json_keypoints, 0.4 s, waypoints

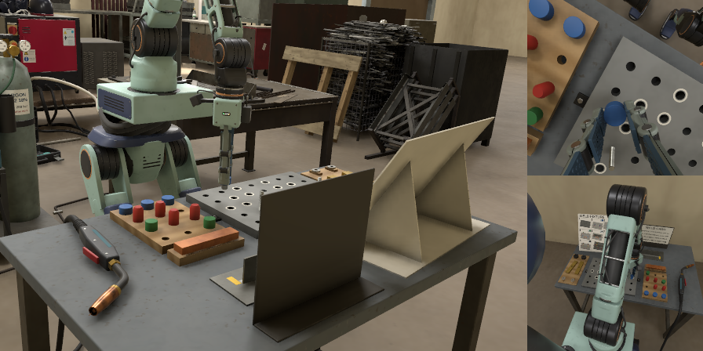R 442 -55 95, 0 -1 -100, -70 71 -1, 28. Base. Camera 1393 -827 488, -69 65 -31, 67 74 7
{"arm": {"points": [442.4, -53.7, 215.3, 459.4, -72.3, 95.6, 425.4, -37.9, 95.1]}, "base": [0.0, 0.0, 0.000]}

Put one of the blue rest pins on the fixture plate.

{"arm": {"points": [465.7, 94.5, 215.6, 473.5, 86.2, 95.6, 458.6, 101.4, 95.5]}, "base": [-0.1, 0.3, 0.000]}
